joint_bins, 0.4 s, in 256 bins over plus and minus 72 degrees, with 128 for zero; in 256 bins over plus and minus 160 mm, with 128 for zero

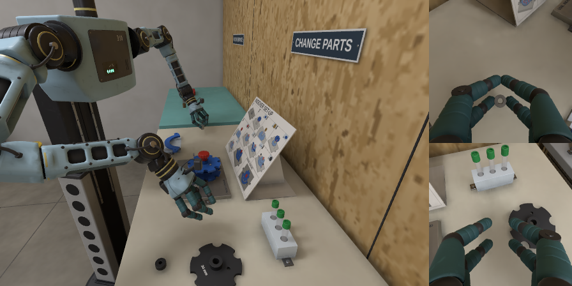R joints 6 59 -43 120 9 -56 152, 461 -251 960, 64 0 -76, 0 -100 0, 24, tips 19 -20 131, 19 20 131, -19 20 131, -19 -20 131. L joints 15 100 -83 101 -145 -21 -61, 298 466 920, 53 -32 -79, -51 -86 0, 0, tips 19 7 130, 19 -6 130, -19 -15 131, -19 15 131. Torso joints 870. Base. Camera 571 -699 1378, -16 88 -44, 98 17 -1

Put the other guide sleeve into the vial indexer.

128 128 128 128 128 128 128 54 128 128 128 128 128 128 128 128 128 128 128 128 133 133 131 154 131 146 119 0 128 128 128 128 128 128 128 128 128 128 128 128 128 128 128 128
